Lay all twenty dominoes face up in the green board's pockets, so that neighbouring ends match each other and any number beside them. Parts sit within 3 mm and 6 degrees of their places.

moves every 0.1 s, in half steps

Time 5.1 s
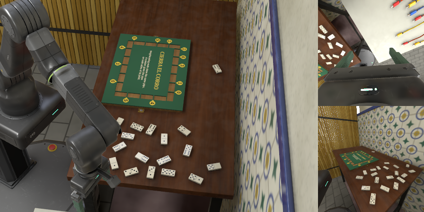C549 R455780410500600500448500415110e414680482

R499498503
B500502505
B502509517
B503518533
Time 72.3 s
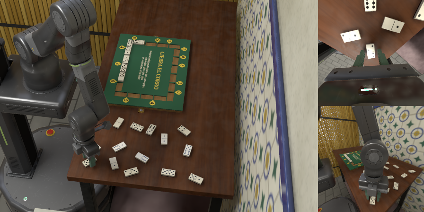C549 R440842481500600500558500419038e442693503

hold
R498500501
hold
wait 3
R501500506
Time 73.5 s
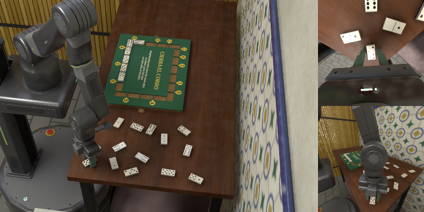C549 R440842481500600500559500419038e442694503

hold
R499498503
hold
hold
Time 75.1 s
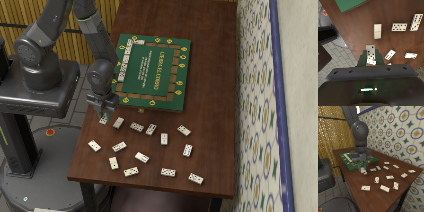C549 R454826521500600499594500465023e444677540

R535500603502458499500
R533500604500458500500
R533500604500458500500
R536500605502456499500
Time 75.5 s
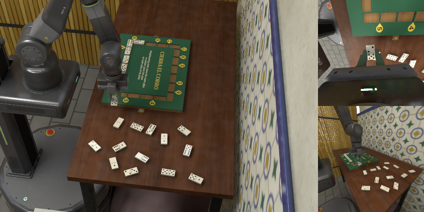C549 R462825544500600499600500497023e447677558

R538500604503456501500
R535500603503458501500
R535500603502458499500
R535500603502458499500
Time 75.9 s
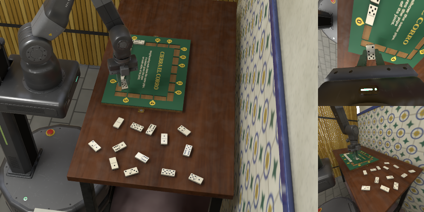C549 R470825566500600499596500529023e447678575

R535500603502458499500
R537500603502456499500
R537500603503456501500
R537500603501458502500
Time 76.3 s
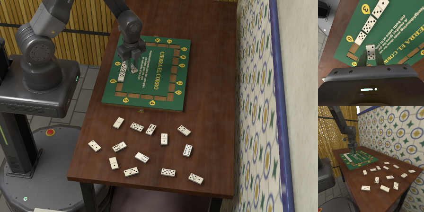C549 R478826589500600500581501559023e445680589

R535500603500458500500
R534500602502458499500
R534500602502458499500
R533498600502458499500
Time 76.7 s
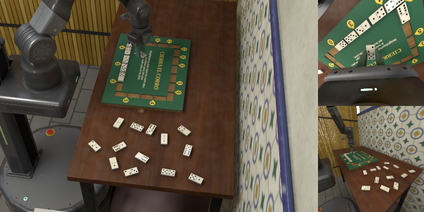C549 R486826612500600499558501582023e445684600

R532500598502458499500
R532502594502458499500
R530506586500458500500
R525510575500460500500
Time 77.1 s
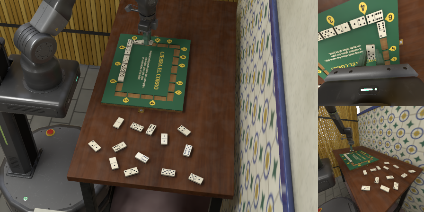C549 R493827632500600499529501596023e446690610

R521518563502468499500
R516524548502478499500
R510528533500486500500
R505528518
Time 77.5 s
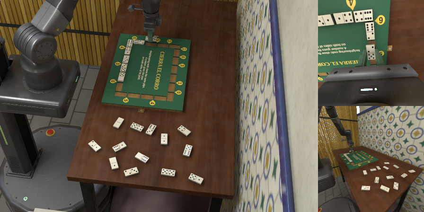C549 R496833642500600499514501599023e448697618

R501524506
R500516500502500499500
R499508498
hold
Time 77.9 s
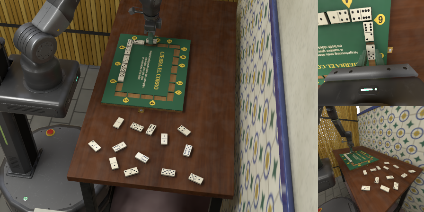C549 R497836643500600500514500599023e450700620

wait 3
R498498496
hold
R498498496
hold
hold
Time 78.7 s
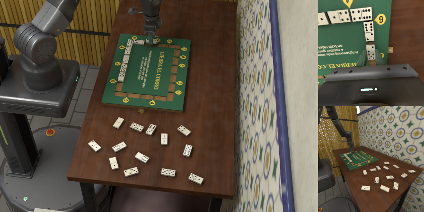C549 R497836642500600500514500599023e450700619

R497502499
R496508500
R496510500
R496510497
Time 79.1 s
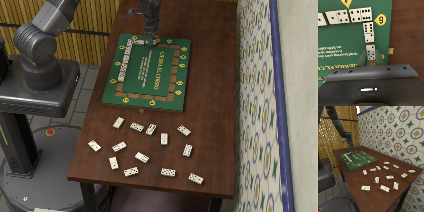C549 R496838642500600500514500599023e450701620

R496508497
R497506499
hold
R499500498
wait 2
